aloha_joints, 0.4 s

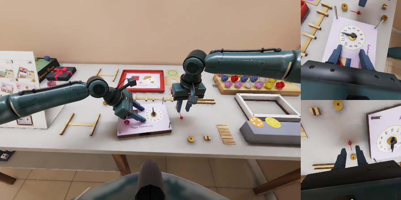R joints 97 34 -105 98 94 -78 56, 470 -136 61, 1 0 -100, -11 99 0, 27. L joints 71 42 -84 104 93 -49 -29, 456 35 44, 8 -65 -76, -99 -12 0, 50. Torso joints 326. Base. Head 0 44. Camera 110 0 458, 72 0 -69, 0 -100 0
[1.240, 0.742, -1.471, 1.817, 1.627, -0.857, -0.508, 0.46, 1.691, 0.595, -1.832, 1.705, 1.640, -1.365, 0.976, 0.25, 0.326, 0.000, 0.000, 0.000, 0.000, 0.768]

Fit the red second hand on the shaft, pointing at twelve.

[1.231, 0.731, -1.489, 1.804, 1.602, -0.854, -0.503, 0.45, 1.653, 0.587, -1.859, 1.692, 1.602, -1.325, 0.978, 0.25, 0.325, 0.000, 0.000, 0.000, 0.000, 0.767]
